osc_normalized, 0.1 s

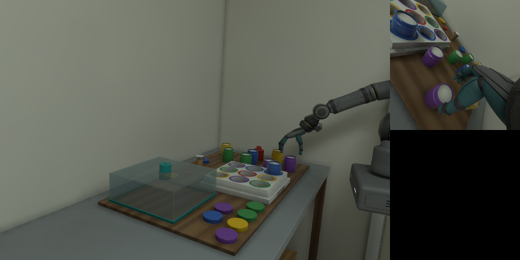R 409 -194 103, 0 0 -100, 99 10 0, 67, tips 13 -1 105, 18 79 105, 3 79 105. Base. Camera 312 1167 420, 38 -91 -18, -92 -39 4

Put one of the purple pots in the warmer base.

[0.000, 0.000, -0.043, 0.000, 0.000, 0.000, -0.65, 0.000, 0.000, 0.000, 0.000, 0.000, 0.000, 0.000, 0.000, 0.000, 0.000, 0.000, 0.000]
